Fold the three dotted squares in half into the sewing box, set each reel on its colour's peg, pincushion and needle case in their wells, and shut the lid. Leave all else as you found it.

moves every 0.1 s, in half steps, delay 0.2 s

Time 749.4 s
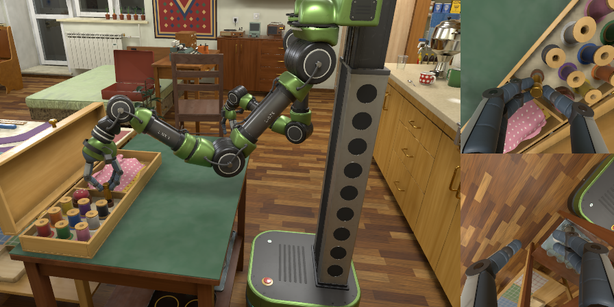C524 R499662672500600500557501418050t500466646i512533647m488533647e578633612 L410626472500600500414500449010t500515646i512486647m488490647e499612495

L502514502
L502514502
L502516502
L502516500
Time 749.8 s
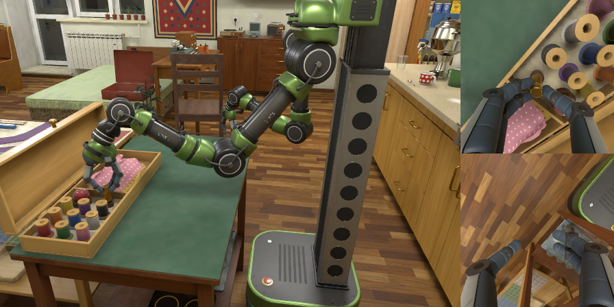C524 R499662672500600500557501418050t500466646i512532647m488533647e578633612 L409628472500600500414500449010t500515646i512486647m488490647e500613495

L502514500
L502512500
L502508500
hold
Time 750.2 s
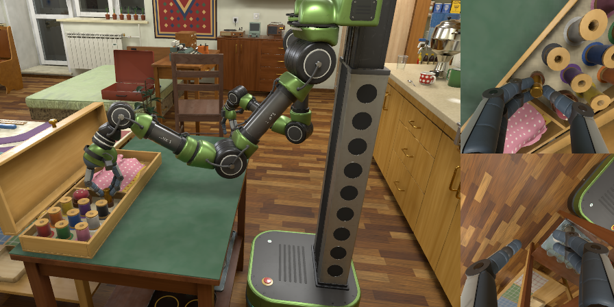C524 R499662672500600500557501418050t500466646i512532647m488533647e578633612 L409631472500600500414500449010t500515646i512486647m488490647e501614495

hold
hold
Lt500496499i500505498m500502499
Lt500499500i500501500m500501500
Lt500502500i500498500m500498500
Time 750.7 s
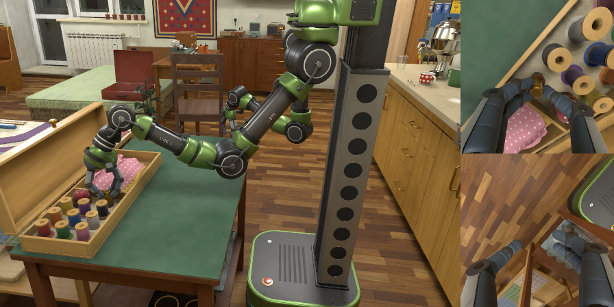C524 R499662672500600500557501418050t500466646i512532647m488533647e578633612 L410632472500600500414500449010t500515646i512486647m488490647e501614495

Lt500503500i500497500m500497500
Lt500504500i500496500m500496500
Lt500506500i500493500m500490500
Lt500504500i500495500
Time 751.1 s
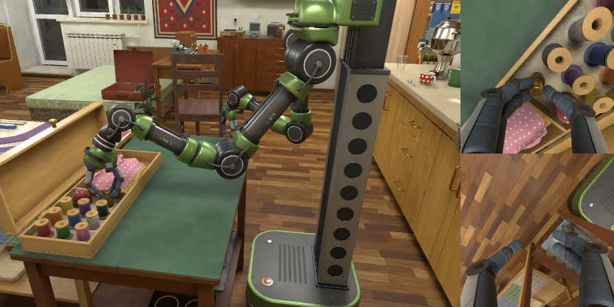C524 R499662672500600500557501418050t500466646i512532647m488533647e578633612 L409632472500600500414500449016t500518646i512483647m488487647e501614495

Li500498500m500494500
hold
hold
hold
hold
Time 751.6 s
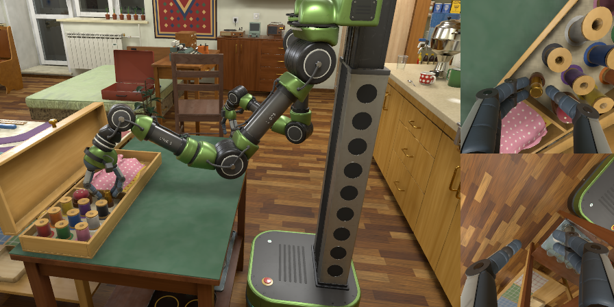C524 R499662672500600500557501418050t500466646i512532647m488533647e578633612 L410632472500600500414500449026t500522646i512479647m488479647e501614495

L502484502
L502470502
L502452502
L502442502t500501500i500499500m500499500
L497430506500498502500
L493420511500494502500t500502500i500497500m500497500
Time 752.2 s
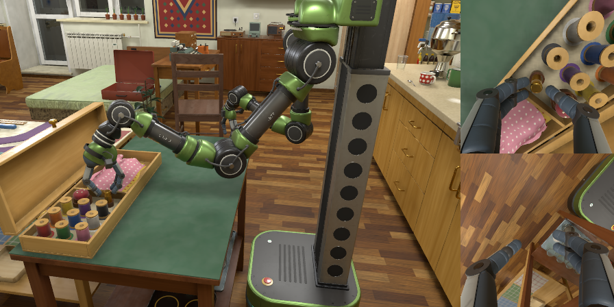C524 R499662672500600500557501418050t500466646i512532647m488533647e578633612 L410627472500600500414500449026t500522646i512479647m488479647e499612495

L486412518501490504500m500498500
L481404521501488506500t500503500i500497500m500497500
L473400526501486506500
L470398530501486506500t500503500i500497500m500497500
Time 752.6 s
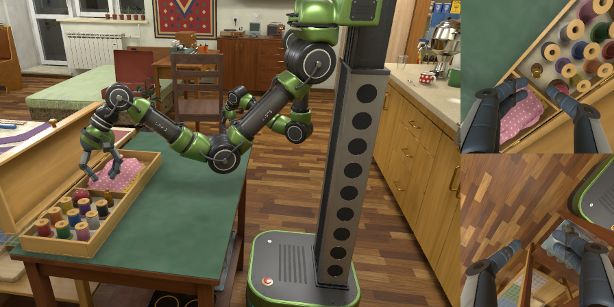C524 R499662672500600500557501418050t500466646i512532647m488533647e578633612 L408614474498600500416499446030t500524646i512477647m488477647e493607495

L466398533501486506500
L460398535501486508500t500503500i500497500m500497500
L453396538503486508500
L447400539503486508500t500503500i500497500m500497500
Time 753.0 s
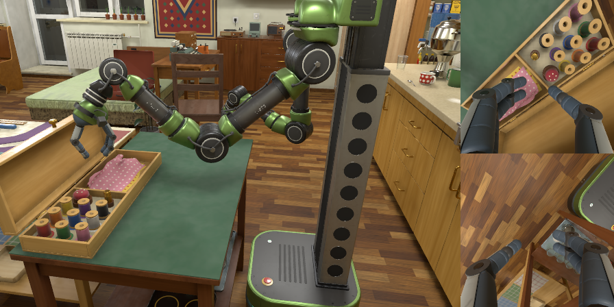C524 R499662672500600500557501418050t500466646i512532647m488533647e578633612 L403599478495600500420496440035t500527646i512474647m488474647e486599497

L441410540503486506500
L437424541501486504500m500498500
L431440541500486502500
L423454542500486502500t500501500i500499500
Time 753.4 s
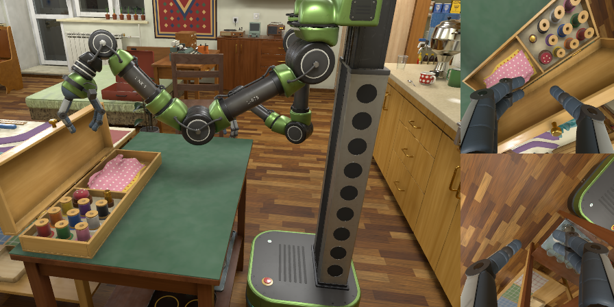C524 R499662672500600500557501418050t500466646i512532647m488533647e578633612 L393581486491600502426494433041t500530646i512471647m488471647e474582501

L420466537500488500500
L420478533500490498500
L428492523
L440504518500498498500
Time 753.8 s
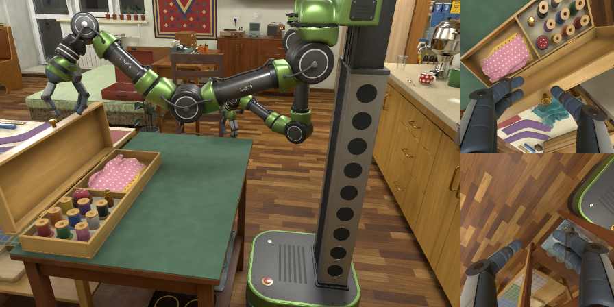C524 R499662672500600500557501418050t500466646i512532647m488533647e578633612 L381574492491600501431494428043t500531646i512470647m488471647e468570505

L455512512
L467514508500500500500
L480512505
hold
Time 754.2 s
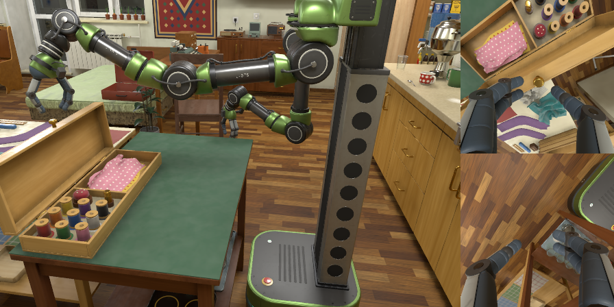C524 R499662672500600500557501418050t500466646i512532647m488533647e578633612 L369574496493600501432496426043t500531646i512470647m488471647e464552507

hold
hold
hold
L504508499t500499500i500501500m500501500
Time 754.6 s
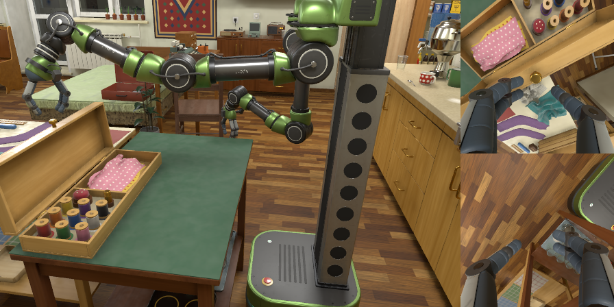C524 R499662672500600500557500418050t500466646i512532647m488533647e578633612 L367575496493600501433496426043t500531646i512470647m488471647e464550507

L504518499t500498499
L506530497t500495498i500504499m500504499
L506534497t500497500i500503500m500503500
L506532497t500497499i500503499m500503499
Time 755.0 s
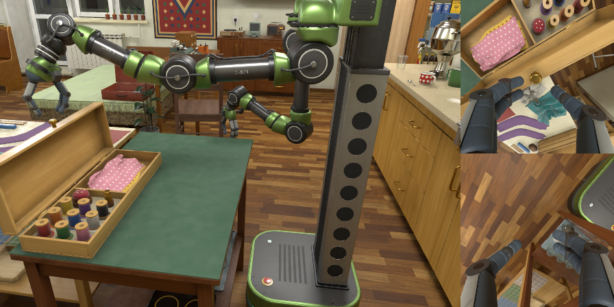C524 R499662672500600500557500418050t500466646i512532647m488533647e578633612 L367577496493600501433496426041t500530646i512471647m488471647e464552507

L506528499t500500501i500501500m500501500
L506518499
hold
hold
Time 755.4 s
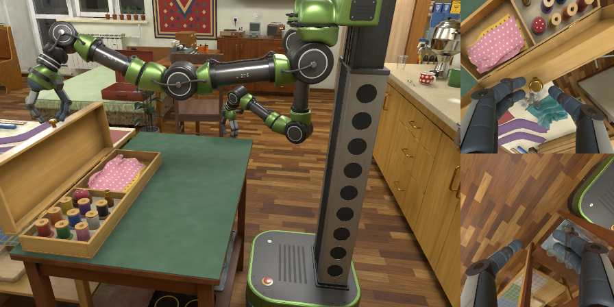C524 R499662672500600500557500418050t500466646i512532647m488533647e578633612 L367582496493600501433496426035t500527645i512474646m488474646e465556507

hold
Lt500495500i500504500m500504500
Lt500494500i500505500
Lt500494500m500505500
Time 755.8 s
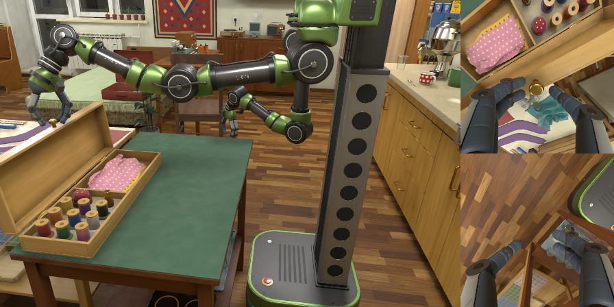C524 R499662672500600500557501418050t500466646i512532647m488533647e578633612 L367584496493600501433496426035t500527646i512474646m488475646e465557507

Lt500494500i500505500m500505500
Lt500494500i500505500m500504500
Lt500494500i500505500m500504500
Lt500494500i500505500m500505500
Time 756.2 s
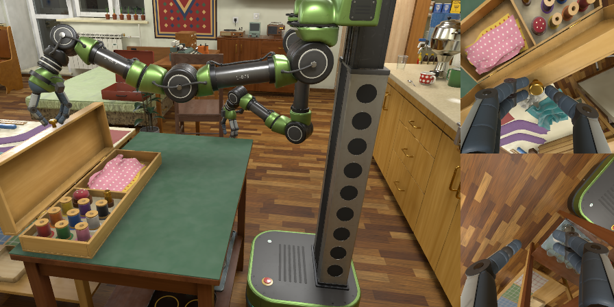C524 R499662672500600500557500418050t500466646i512532647m488533647e578633612 L367584496493600501433496426021t500519646i512480646m488480646e465557507

Lt500499499i500501500
Lt500500499i500500499m500505500
Li500500499m500505500
Lm500505500
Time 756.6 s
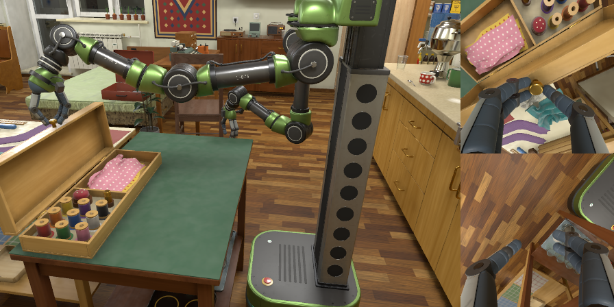C524 R499662672500600500557500418050t500466646i512532647m488533647e578633612 L367584496493600501433496426017t500518646i512481646m488486647e465557507

Lt500496498i500503499m500502499
Lt500488496i500509498m500506497
Lt500482492i500514495m500511494
Lt500481492i500514495m500513494
Lt500487495i500511496m500507497
Lt500488495m500506498
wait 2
L510496499501500504500
L520494497501500506500
L530494496501500510500
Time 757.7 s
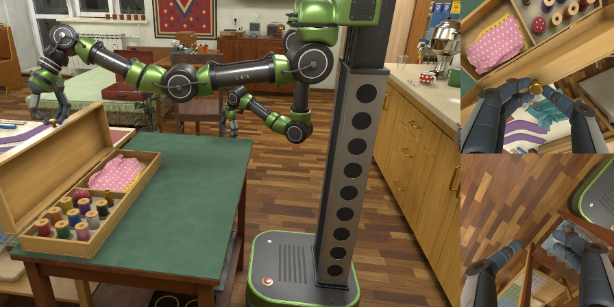C524 R499662672500600500557501418050t500466646i512532647m488533647e578633612 L367584496493600501433496426012t500515645i512482646m488489645e465557507

L538494495502500512500
L544494494502500514500t500486495i500512496m500507498
L550494494502500514500t500484493i500514495m500508497
L552496493502500516500t500483492i500515494m500510496
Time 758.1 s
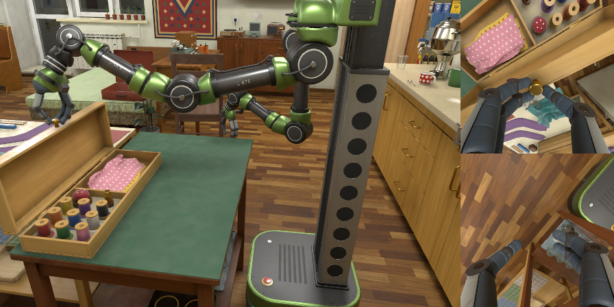C524 R499663672500600500557500418050t500466646i512532647m488533647e578633612 L371583495487599502433492426012t500515645i512483646m488489645e468570507

L554498493502500516500
L556500495502500518500t500486494i500514495m500508497
L556502495502500518500t500489496i500511496m500505498
L558506494503500520500
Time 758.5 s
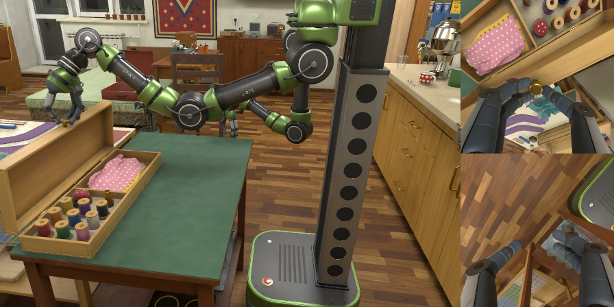C524 R499662672500600500557500418050t500466646i512533647m488533647e578633612 L379583494477597503434487426011t500514644i512482646m488489645e474583506

L560508494503500520500i500512496
L559512492503500520500
L559514492503500520500t500487494i500513495m500507497
L558516493503500520500t500485494i500515495m500508497
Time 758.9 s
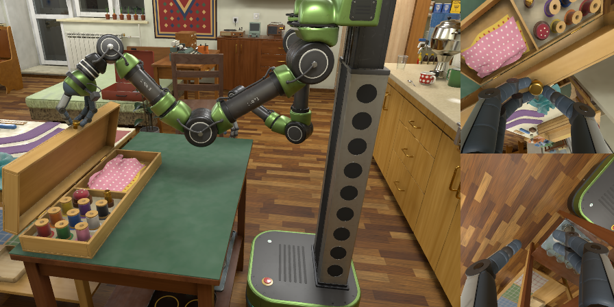C524 R499662672500600500557501418050t500466646i512532647m488533647e578633612 L388584493465594504436480426012t500515645i512482646m488489645e482596505

L556520495503500520500t500483492i500516493m500510496
L554522495503500520500t500484493
L552524495503500520500
L550524496502502518500
